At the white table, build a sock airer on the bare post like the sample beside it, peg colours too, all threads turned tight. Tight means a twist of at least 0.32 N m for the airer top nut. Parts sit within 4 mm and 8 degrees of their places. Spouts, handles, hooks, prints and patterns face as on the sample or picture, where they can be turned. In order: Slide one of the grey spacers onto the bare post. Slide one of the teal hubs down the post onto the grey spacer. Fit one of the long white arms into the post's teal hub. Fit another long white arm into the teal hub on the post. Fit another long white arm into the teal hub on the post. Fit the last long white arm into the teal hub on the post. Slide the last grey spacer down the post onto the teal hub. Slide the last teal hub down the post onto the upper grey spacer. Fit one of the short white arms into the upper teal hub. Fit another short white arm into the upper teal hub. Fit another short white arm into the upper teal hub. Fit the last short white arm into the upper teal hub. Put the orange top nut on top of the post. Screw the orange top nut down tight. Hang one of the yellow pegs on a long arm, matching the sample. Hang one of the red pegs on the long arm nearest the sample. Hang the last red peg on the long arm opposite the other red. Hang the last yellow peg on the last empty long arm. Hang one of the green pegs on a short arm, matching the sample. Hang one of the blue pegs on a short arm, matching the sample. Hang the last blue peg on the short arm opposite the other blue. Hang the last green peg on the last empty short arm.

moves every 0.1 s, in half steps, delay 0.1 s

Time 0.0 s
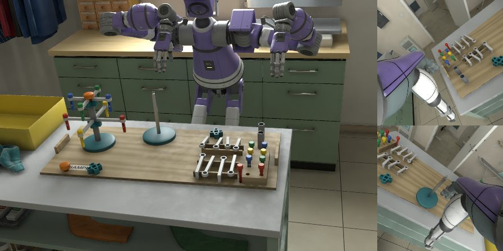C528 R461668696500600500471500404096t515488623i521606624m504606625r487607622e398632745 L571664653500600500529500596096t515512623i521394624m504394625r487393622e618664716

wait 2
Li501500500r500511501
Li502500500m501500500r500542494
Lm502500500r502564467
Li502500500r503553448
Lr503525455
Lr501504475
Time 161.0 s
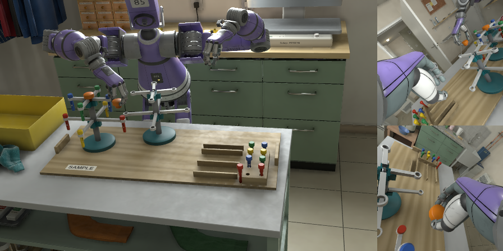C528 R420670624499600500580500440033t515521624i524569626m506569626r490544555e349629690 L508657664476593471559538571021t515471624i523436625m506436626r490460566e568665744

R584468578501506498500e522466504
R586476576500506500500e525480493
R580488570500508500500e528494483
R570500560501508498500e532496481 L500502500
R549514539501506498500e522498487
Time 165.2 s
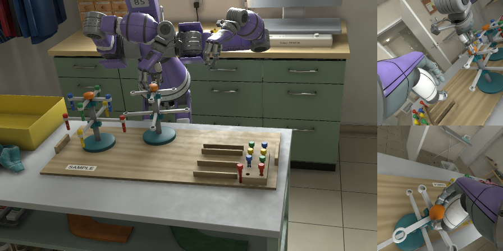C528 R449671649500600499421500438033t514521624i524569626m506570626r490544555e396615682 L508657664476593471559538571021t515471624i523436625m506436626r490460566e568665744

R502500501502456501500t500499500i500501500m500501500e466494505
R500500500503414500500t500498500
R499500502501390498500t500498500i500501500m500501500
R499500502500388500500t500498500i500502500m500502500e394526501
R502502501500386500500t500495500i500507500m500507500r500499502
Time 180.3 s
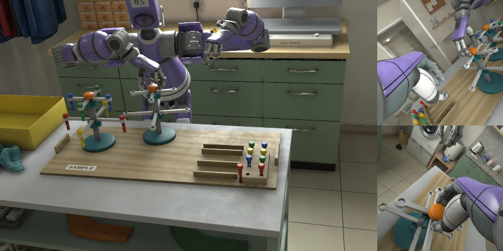C528 R449671650500600500600500496045t514517625i524576625m506577626r490540566e360643678 L508657664476593471559538571021t515471624i523436625m506436626r490460566e568665744

R500502500500386500500e589520464
R502500501500388500500t501503500i500498500m500497500
R502500501500386500500t501506500i500495500m500495500e610488477
R502502501499392502500m500495500
R500502500499430502500t500505500i500495500m500495500
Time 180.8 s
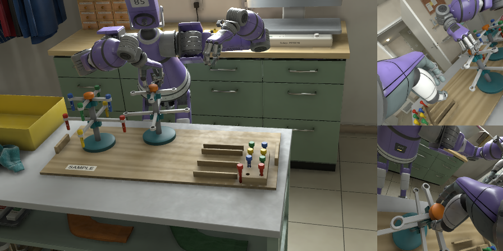C528 R449672650501600501557499582039t515520625i524573625m506574626r490540566e382648670 L508657664476593471559538571021t515471624i523436625m506436626r490460566e568665745

R500502500498478503500t500511497i500496499m500495498r500500499
R498502499499540504500t501527492i499488497m500489496r500500497e462498504
R498502499500586503500t503536486i498483495m500484493
R500500500500610500500t503532489i498485496m500486495r500500497e388498519
R500500500500614500500i498484496m499485495r500500497
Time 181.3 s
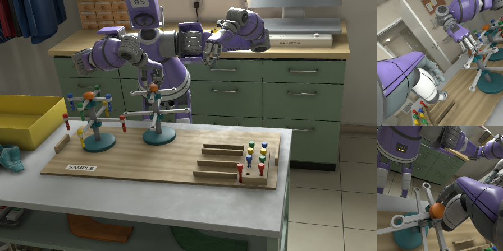C528 R449672649500600500572500570032t515524624i524571625m506571624r490540563e383647670 L508657664476593471559538571021t515471624i523436625m506436626r490460566e568665744

R500500500500614500500t503528492i498485497m499487496
R502500501498614499500t503524493i498488497m499489497r500500497e413464543
R502500501498614499500t502519495i498491498m500492498r500500497
R502500501501610498500t502513497i499494499m500495499
R502500501501610498500t502509498i499496499m500497499r500501497
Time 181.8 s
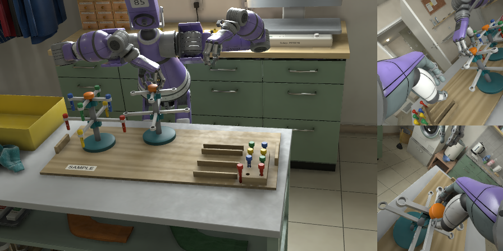C528 R449672650499600500597501477033t515523624i524571625m506570625r490540559e359641679 L508657664476593471559538571021t515471624i523436625m506436626r490460566e568665744

R502500501501610498500t502508499i500497500
R503500500500610500500t502510498i499495499e533420519
R503500500500612500500t503516497i499492499m500494499r500502499
R501500498500614500500t503520495i499491498m500492498e578448493
R501500498500616500500i499491498e593472479
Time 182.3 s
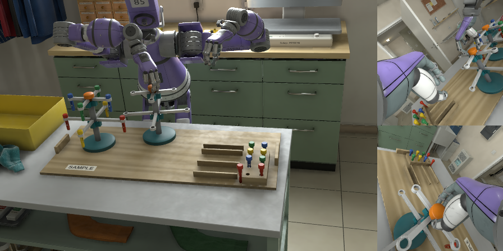C528 R449672650500600500535500406034t515522624i524571625m506571625r490542556e363622685 L508657664476593471559538571021t515471624i523436625m506436626r490460566e568665744

R501500498499616502500i499491498
R501500498500616503500t504518496
R503500500500616503500i499492498m500494498e612478496
R501500498500612503500t504517496e606480504
R501500498500580503500t504516497i499493499
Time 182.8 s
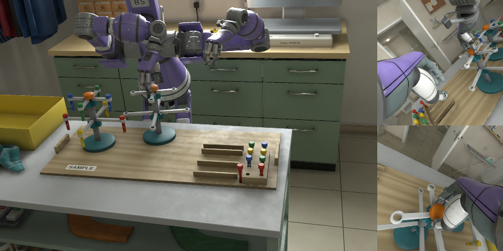C528 R449672650501600500439500421033t515522624i524570625m506570625r490543556e387615682 L508657664476593471559538571021t515471624i523436625m506436626r490460566e568665744

R501500498500536500500m500495499
R501500498
Rt504515497
R501500498502500501500t503513498i499495499m500496499 L500502497502500501500t500499500i500502500m500503499
Rt501505499i500498499m500498499 L490512490506504502500t500496500i500505500m500506499
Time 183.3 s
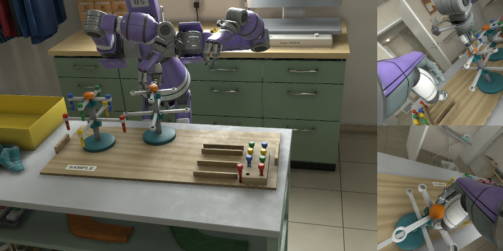C528 R449672650501600499421500439034t515522624i523570625m506570625r490543556e396614683 L508657664476593471559538571021t515471624i523436625m506436626r490460566e568665745

R501498498502496501500t500499500i500501500m500501500 L476526479511508506500i500505500m500506500
R501498498502464501500t500499500 L461542466517514508500t500496500i500506500m500505500
R501498498502420501500t500499500i500502500m500502500e435498504 L448556456522518511500t500496500
R500500500503392500500t500498500i500502500m500502500 L441566449526518512500t500496500
R499500502503388500500t500496500i500505500m500505500e393542490 L438570446526518512500t500496500
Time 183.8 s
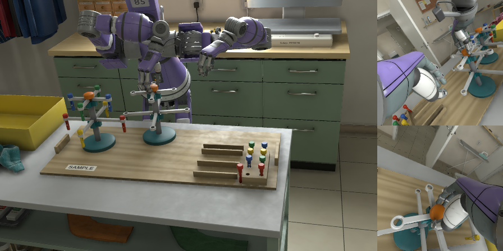C528 R449672649500600499449499414038t515519625i523572625m505572625r490543556e390614683 L499667657467594487565532569008t515466624i523443626m506443625r490460566e568661737

R500500500500388500500r500498505 L439570445526518512500t501496499i500503499m500503499
R500500500500386500500t500498500m501503500r500499505 L439570442526518512500t500500501i500501500m500501500
R500500500500386500500r500499505 L438572446527516510500t500500501
R500500500501386498500t500501500r500499505e423566503 L436576452529516511500i500499500
R498500499501386498500r500499505 L434580461529516511500t500499500
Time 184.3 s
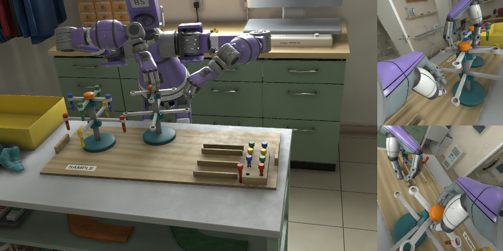C528 R449672650499600499545500411046t515516625i523577625m506576625r490541561e365627682 L483685644458589516573522565004t515463625i523444626m506445625r490460566e564656714

R498500499501390498500 L435582469530516510500m500499500e454514411
R501502498503392500500 L441578479527514507500e454518424
R501500498502388501500 L444576485524514508500e451526429
R500500500500386500500 L455564494520510507500
R500500500500386500500 L468548503512506504500
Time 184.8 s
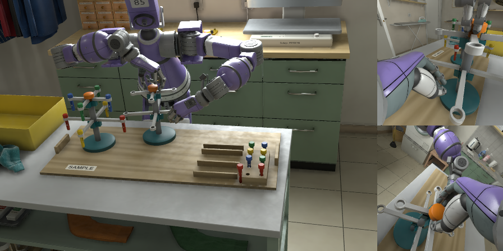C528 R449671650499600500599501490045t515517625i523577625m506576625r490540566e359643679 L466705639455578544580513559004t515463625i523444625m506444625r490460566e552660691

R502502501500386500500 L476538512506502502500
R502500501500384500500t500502500i500499500m500499500e598498468 L478536516503500500500
R502500501500386500500t500506500i500495500m500495500e604478478 L477536518503500500500
R500500500499388502500 L478538519
R500502500499418502500t500505500i500495500m500495500 L482536517
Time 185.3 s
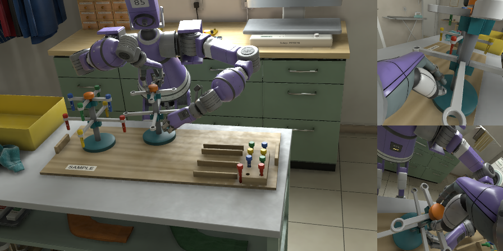C528 R449671650501600500561499579039t515520625i523574625m506574625r490540566e380648671 L460715642455575549581511558004t515463625i523444625m506444625r490460566e548666686

R501504498t500506498i500498499m500498499 L486534515
R500504500498524503500t501520495i499492498m500493497r500500498e477494500 L490524510
R500504500499576504500t502531489i499486496m499487495r500500497 L495518504
R498502499499606502500t502533489i498485496m499486495e391498516 L498516499
R500502500500612500500i498484496m499485495r500500497 L500518500m500499501
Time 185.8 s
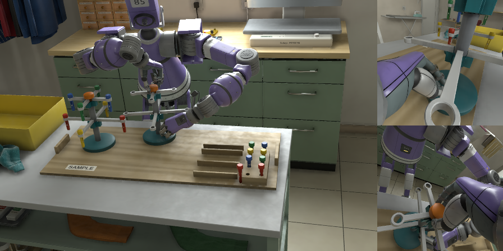C528 R449672650500600500567500574033t515523624i524571625m506571624r490541563e384647670 L457721645455575549581512558003t515463625i523444625m506445624r490460566e547669686

R500502500500614500500t503530490i498485497m500486496r500500497 L504518501m500498502
R501502498501616498500t503528491i499487497m500487496e406470542 L504518501m500497503
R501502498498614499500t503525493i499489498m500490497r500500497 L504518501m500497504
R501502498498608499500t503520495i499492498m500492498 Lm500496504
R501502498500608500500t503515497i499494499m500494499r500501497
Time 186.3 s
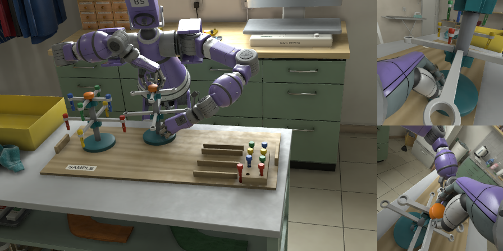C528 R449672650499600500598501482033t514523624i524571625m506571625r490541559e360641679 L457721644454575548581512558002t515462625i523444625m507446623r490460566e547669686

R501502498500608500500t503512497i499495499m500495499e499424532 Lm499495504
R501502498500612500500t503510498i499496499m500496499 Lm499494505
R501502498499614502500r500501499
R501502498499614502500t503514497i499494499m500493498e572450494 Lm499493505
R502502497499616502500t503519495i499491498m500491497r499501499e589468481
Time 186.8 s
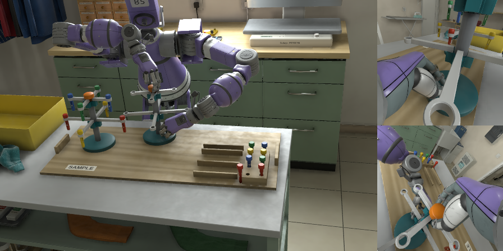C528 R449672650500600501540500409034t514523624i524572625m506572625r490542557e362623685 L457721644454575548581512558002t515462625i523444625m506446624r490460566e547669686

R501502496499614502500t503522495i499489498m500489497e597488473 Lm499492505
R501500496500616503500t503522494
R501500496500616503500t504523494i499489498e612476494 Lm500491505
R500500497500614503500t503522494
R500500497499592504500t503520495i498491498m499491497 Lm500491505
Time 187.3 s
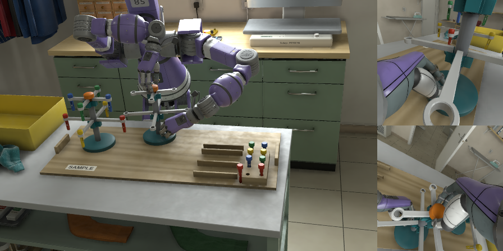C528 R449672650501600500444501417033t515523624i524571625m506571625r489543556e386617681 L457721644454575548581512558003t515462625i523444625m506446624r490460566e547669686

R500500497499548504500t503518496i498492498m499492498 Lm500491505
R500500497499514502500t503516496i499493498m500493498 Lm499490505
R500500497500502500500 Lm499490506
Rt502515497i499493499m500494498
Rt500508499i499496500m500497500
Rt499500500i499500500m499500500 Lm500489506
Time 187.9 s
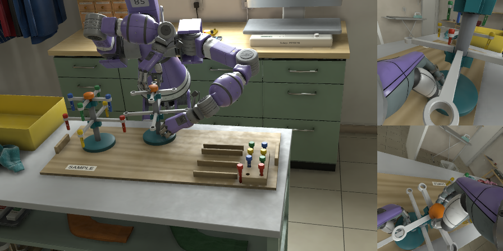C528 R449672650500600500421500439034t516523624i524572625m506571625r489543556e396617681 L457721644454575548581513558003t515462625i523444625m506445625r490460566e547669686

R500498497500476500500t500499500i500501500m500501500e481492506
R500500497500432500500t500499500i500502500m500501500 Lm500488506
R500500497500400500500t500498500i500502500m500502500
R500500497501388498500t500497500i500502500m500503500e398516504
R500500497501384498500t500496500i500503500m500504500 Lm499488505
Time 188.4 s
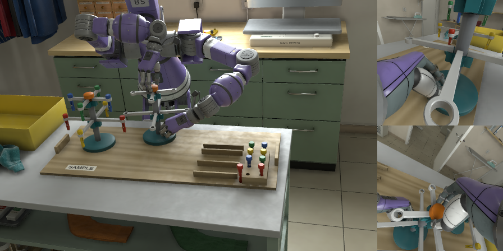C528 R449672650500600500460500408039t516520625i523574625m506573625r489543556e387617682 L457721644454575548581513558003t515462625i523444625m506445625r490460566e547669686

R500502497500386500500i500502500r500499502 Lm499487505
R500502497500386500500t500498500r500499505e402558504
R498502496500384500500
R498502496501388498500r501499506
R498502496503390500500r501499505
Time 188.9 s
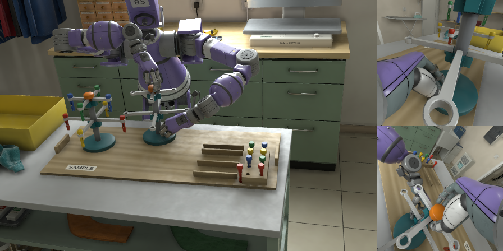C528 R449671650499600499558500418045t515517624i523576625m506577625r489542560e362628682 L457721644454575548581513558003t515462625i523444625m506444625r490460566e547669686

R499502494503390500500m501500500r501499504e488566483 Lm500487506
R501502496501390498500r500499503
R501502496501388498500
R500502497500384500500
R500502497500386500500e580526462
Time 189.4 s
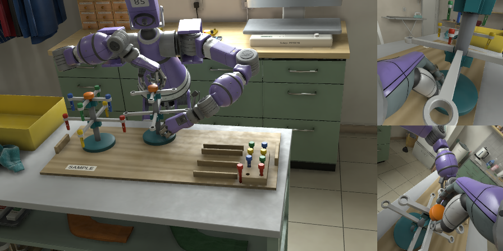C528 R449671650500600500600500504045t515517624i523576625m507577625r490540566e361645677 L457721644454575548581512558003t515462625i523444625m506444625r490460566e547669686

R501502498500386500500
R502502497500384500500t500505500i500495500m500495500
R501504496499384502500e614480480 Lm499486506
R500502497499404502500t499505500i500495500m500495500
R500502497498450503500t499504499i500499499m500499499
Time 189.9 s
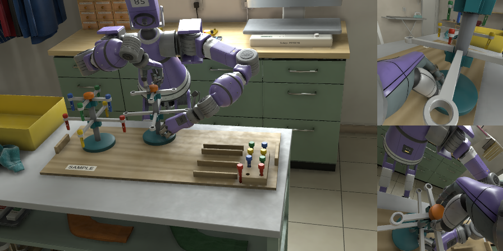C528 R449672650501600500550499587038t516520625i523572625m507573625r490540566e385649670 L457721644454575548581512558004t515462625i523444625m506444625r490460566e547669686

R500504497499504504500t500516497i500494499m499494498r500501498
R500504497499562504500t501530491i499488497m499488495r500500497
R498502499499598502500t503538486i498483495m499484494e398504514
R498502499500614500500t504535488i498485496m500487495r500500497 Lm500487507
R500502500500614500500t504533489i498484496m500486496r500500497e395488531
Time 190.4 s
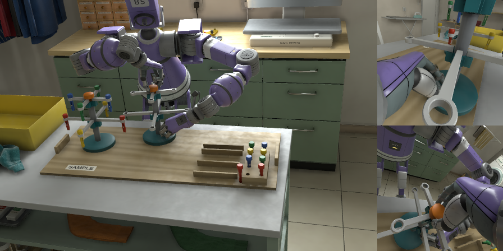C528 R449672650500600500577501564032t514522624i523570625m506570624r490540563e380648671 L457721644454575548581512558004t515462625i523444625m506444625r490460566e547669686

R501502498500614500500t505529491i499486497m500488496
R501502498500614500500t504524493i499489497m500490497r500500497e421458543
R500502500500610497500t504518496i499493499m500493499 Lm499486506
R500502500498608499500t504511498i499496499m500496499r500501497
R500502500500608500500t504508499i499497500m500498500r500501497
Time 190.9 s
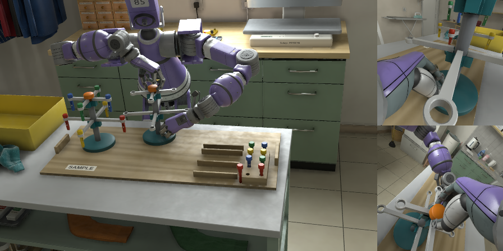C528 R449672650500600500595500470033t514522624i524570625m506570625r490540559e358640680 L457721644454575548581513558003t515462625i523444625m506444626r490460566e547669686

R501502498500610500500t504505499i499498499m500498499r500501498e518422523
R501502498500610500500r500501500
R501502498499612502500t505509499i499496499m500496499 Lm499486505
R501502498499614502500t505514497i499492498m500493498r500501500e586448492
R501502498499614502500t505522495i499488498m500489497e597472480
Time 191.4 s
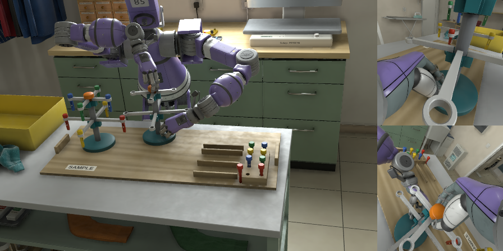C528 R449672650500600501528501404034t515522624i523571625m506571625r490542558e364622685 L457721644454575548581512558004t515462625i523444625m506444625r490460566e547669686

R501502498499616502500t505524493i499486497m500487496
R502502497499616502500r500501499
R502502497500616503500t504521494i498488497m499489497e615472503
R502502497500600503500t503519495i498489497m499490497
R501500498498562503500t503516496i498491498m500492498
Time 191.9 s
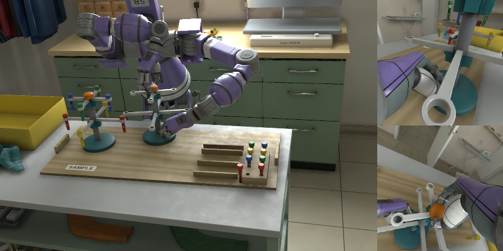C528 R449672650501600501434501425033t516523624i524571625m506571625r490543556e389616682 L457721644454575548581512558004t515462625i523444625m506443625r490460566e547669686

R501500498499524502500t503515497i499490498
Rt502514497
hold
Rt501509498i499493499m500495499
Rt500502500i500498500m500499500 Lm500487506
R502500497500486500500t500499500i500501500m500501500
R501500496500446500500t500499500i500501500m500501500
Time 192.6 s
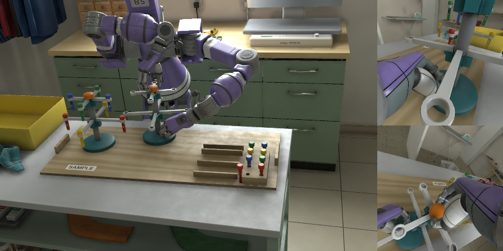C528 R449672650500600500421500439034t517523624i524572626m506572625r490543556e396615682 L457721644454575548581513558004t515462625i523444625m506443625r490460566e547669686

R501500496500408500500t500498500i500502500m500502500e424498506
R500500497499388502500t500497500i500502500m500502500 Lm499488506
R500500497499386502500t500496500i500504500m500504500
R500502497500386500500i500502500e393542503
R498500496501386498500t500497500 L499522502504502498500m499489506
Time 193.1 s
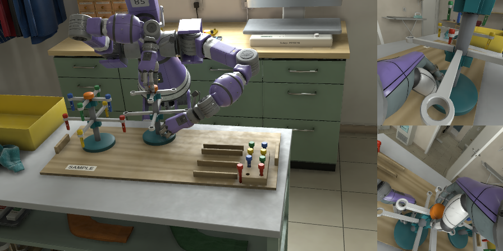C528 R449672650500600500484500401041t517519624i524576626m506576625r490543556e378618683 L457721644454575548581513558004t515462625i523444625m506442626r490460566e547669686

R498500496500386500500t499498500r500498504
R498502496500386500500r500497506e427568501
R498502496500388500500r500497507
R499500494503390500500t499500500r500499506
R499502494503390500500
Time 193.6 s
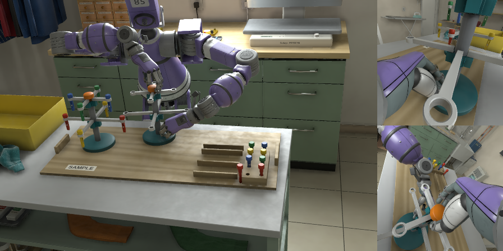C528 R449672650500600499575500434046t516517624i524577626m506577625r490540562e358633683 L457721644454574549581512557004t515462625i523444625m506443626r490460566e547669685

R499502494501392498500 Lm499489505
R500502497500388500500r500500501e550552463
R500502497500388500500
R501502498500388500500e589516464
R502504497500384500500t500503500i500496500m500497500
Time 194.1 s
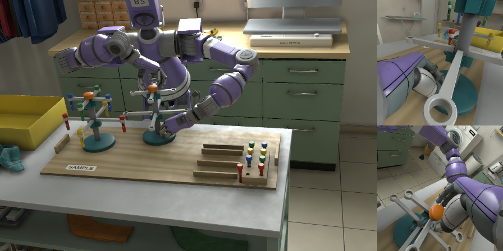C528 R449671650500600500597500526046t515517624i524577626m506577625r490540566e366648674 L457721644454574549581512557004t515462625i523444625m506443626r490460566e547669685

R501502496499386502500t500505500i500494500m500495500e612486476
R500502497499392502500m500495500
R501502498499432502500t499500500i500496500m500495500
R501504498499480502500t499510498i499496499m500497499r500500499
R500504497499540504500t501525494i498490497m500491497r500500497e459496505 Lm500489504
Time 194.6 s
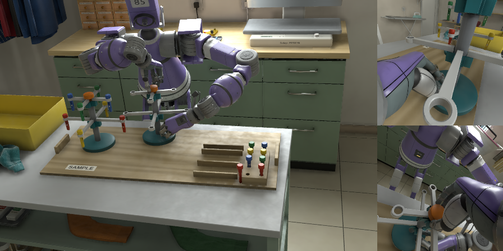C528 R449672650501600501540499592038t516518625i524571626m506572625r490540566e390647670 L457721644454574549581513557004t515462625i523444625m506443626r490460566e547670685

R498504496499588504500t502535489i498485496m500487495
R498502499499610502500t503532490i498486496m500489496r500500497 Lm499490504
R500502500500614500500i498484496m499488496r500500497e389496529 L500520503m499490505
R501502498501614498500t505528492i498485496m499489496
R501502498500616500500t505523494i499489497m500491497r500500497e413462543
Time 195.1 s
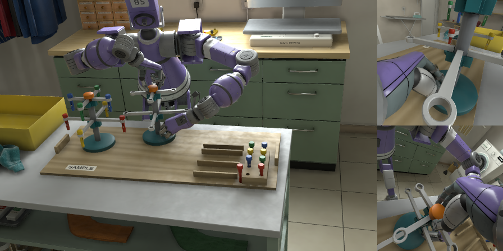C528 R449672650499600500589501546032t513522624i524569625m506569624r490540562e371647673 L457721644454574549581512557004t515462625i523444625m506443625r490460566e547670685

R500502500498616499500t505519496i499491498m500494498r500501497
R500502500498608499500t504513498i499494499m500497500
R502502501500572497500t504509499i499496500m500498500r500501498e477454528 Lm499491506
Rt504507499i499496499m500499500r500501498
Rt505506499i500497499r500501499
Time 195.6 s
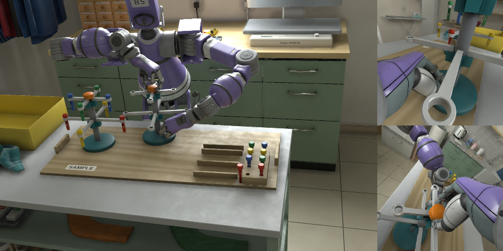C528 R449672650500600500591500458034t514521624i523570625m506570625r490541558e357636682 L457721644454574549581512557004t515462625i523444625m506443625r490460566e547669685

Rt504506499r500501501
Rt503505499r500500501
Rt501502500i500499500m500499500
R500500500t499500500i499500500m500501500r500500499
Rt500499500i500501500m500502500r500500499 Lm499491505
R501500498t502507499i500498499m501498499r500498508
R501502498t504524495i499489498m500489497r500498507 Lm499491504
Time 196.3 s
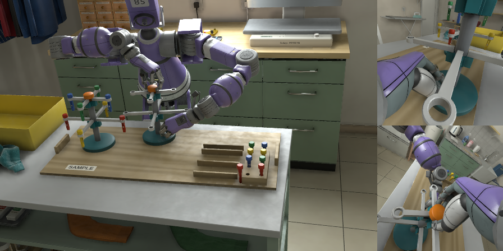C528 R449672650500600500590500457037t513519624i523571625m506572625r490542557e357635682 L457721644454574549581512557004t515462625i523444625m506443626r490460566e547669685

Rt505539486i498481494m500482493r500500503
Rt506545481i498479493m499479492r500500497
Rr500500497
Ri497479493r500500497
R501504498500506500500r500501497
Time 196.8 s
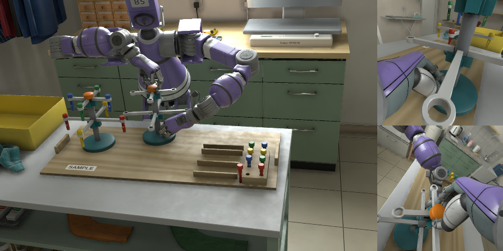C528 R449672650500600500590500456031t514523624i524569625m506570625r490540560e357635682 L457721644454574549581512557004t515462625i523444625m506443625r490460566e547669685

R502504497500540500500m500479491
R501504496502578501500
R501504498502602501500i498478493r500501498e535426516
R501504498500608500500
R500502497498578499500e547460500 Lm500492504
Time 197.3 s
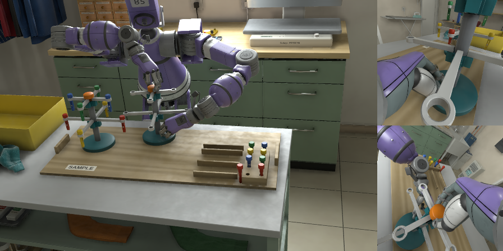C528 R449672650500600501554500416031t513523624i524569625m506570625r490542557e360626685 L457721644454574549581512557004t515462625i523444625m506443625r490460566e547669685

R500502497498536499500
hold
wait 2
Lm499493505
R501504498502518501500
R501504498502560501500e552492484
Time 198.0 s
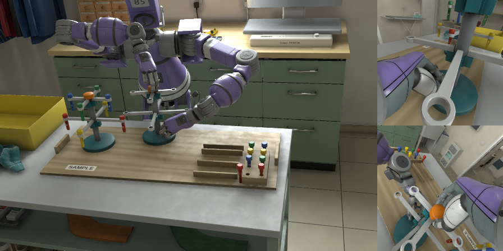C528 R449672650501600500531499405031t512523624i525568625m507570625r490542556e365621685 L457721644454574549581512557004t515462625i523444625m507443625r490460566e547670685

R501502498500580500500
R501502498499554502500t509543481r500501500
hold
Lm499493504
hold
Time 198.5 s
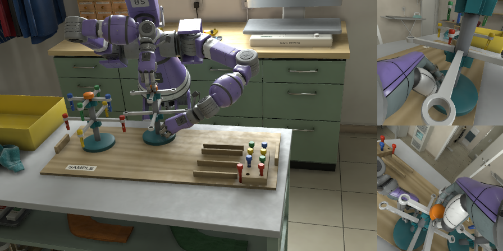C528 R449672650500600499490499401031t513523624i525569625m507570625r490543556e376618683 L457721644454574549581512557004t515462625i523444625m506443626r490460566e547669685

Rt504528491i497486496m499486495
Rt500505499i499498499m500497499
Rt500499500i500501500m500501500
Rt500499500i501501500m500501500
Rt500498500i500501500m500501500
Rt500498500i500502500m500502500
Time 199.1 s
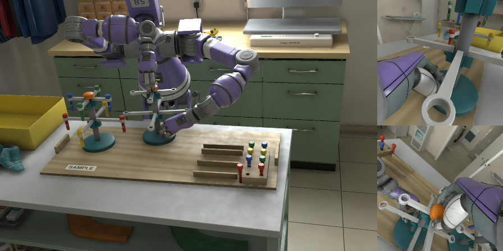C528 R449672650500600499490499401037t513520624i525571625m507572625r490543556e376618683 L457721644454574549581512557004t515462625i523444625m506444626r490460566e547669685

Rt501492500i500507500m500507500r500499503
Rt501494500i499508500m500509500r500499505 Lm499493503
Rt501497500i499504500m500506500r500499505
Rt501501500i499500500m499500500r500499505
Rt501502500m500496500r500499505
Rr500498504
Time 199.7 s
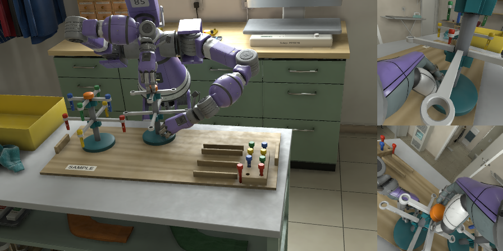C528 R449672650500600500490500401049t514515624i524578625m506580625r490542562e376618683 L457721644454574549581512557004t515462625i523444625m506443625r490460566e547670685

Rm500498500
hold
R500502497
Lm499494504
hold
R501502496
R499504494
Lm499495504
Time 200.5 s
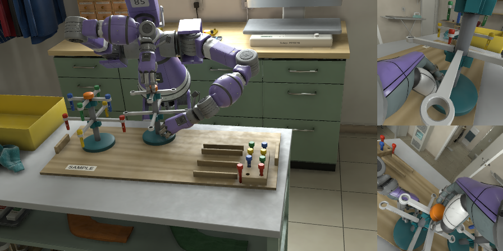C528 R449672650500600500490500401046t515516624i524577625m506577625r490540566e376618683 L457721644454574549581512557004t515462625i523444625m506443625r490460566e547670685

hold
hold
R502500497
R502498497501494498500 Lm499495504
R500498497501458498500
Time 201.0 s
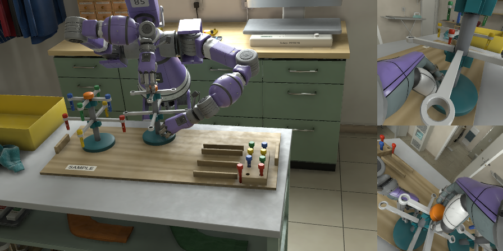C528 R449672649500600500490500401046t515516624i524577625m506577625r490540566e376618683 L457721644454574549581513557004t515462625i523444625m506443625r490460566e547670685

R500502497500422500500
R497502498500402500500e419550505 Lm499495504
R500502497500398500500 Lm499495504
R500500497501394498500
R500500497501396498500
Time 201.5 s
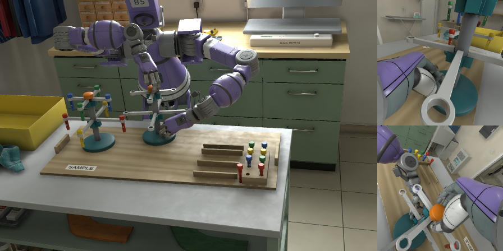C528 R449672650499600500552500414046t515516624i524577625m506577625r490540566e362628683 L457721644454574549581513557004t515462625i523444625m506444626r490460566e547670685

R498500496501396498500
R501502496500398500500e510556477
R501502496500396500500
R501502496500396500500
R500502497500396500500
